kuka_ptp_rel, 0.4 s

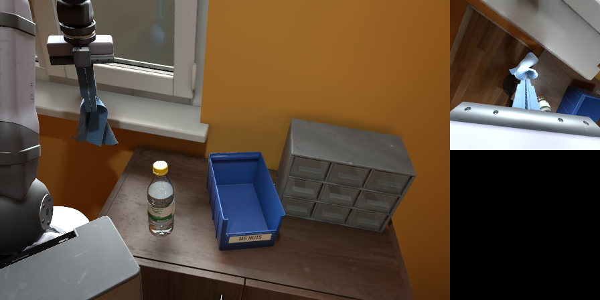R joints 32 21 95 0 64 -12, 423 -230 259, 1 -1 -100, -34 -94 0, 2. Torso joints 852. Camera -328 -14 738, 59 -52 -62, -59 -80 10

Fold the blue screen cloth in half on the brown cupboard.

PTP_REL {A1 -0.54, A2 0.06, A3 -0.90, A4 -0.15, A5 0.85, A6 -0.14}
GRIP(0.0)
